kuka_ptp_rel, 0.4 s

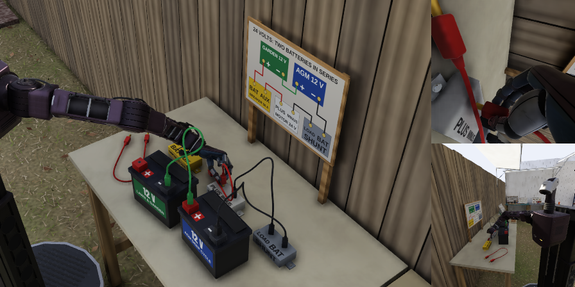R joints 73 73 -122 71 29 -68 62, 330 -667 871, -58 -61 -53, 74 -68 -3, 12, tips 12 26 104, 21 50 105, 6 50 105, -9 36 47, -18 35 43. Torso joints 703. Base. Camera -838 -1191 2115, 69 32 -65, 42 -91 0

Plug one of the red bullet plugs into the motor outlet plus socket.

PTP_REL {A1 -1.63, A2 -0.76, A3 -0.16, A4 -0.89, A5 -0.01, A6 0.79, A7 1.53}
GRIP(0.0)
SET_thumb({thumb_x 3.6, thumb_y 14.1, thumb_z -9.7})
SET_index({index_x -2.1, index_y -7.1, index_z -4.2})
SET_middle({middle_x -0.7, middle_y -6.7, middle_z -5.6})
